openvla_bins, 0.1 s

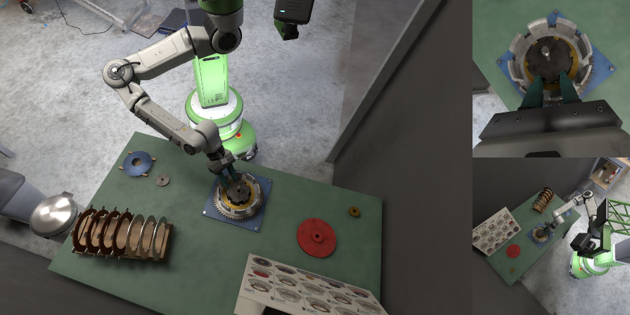R -23 92 991, 37 79 48, -75 56 -34, 34. Base. Camera 970, 1 -51 -86

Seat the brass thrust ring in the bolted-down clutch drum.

124 121 121 128 129 129 43 128 128 128
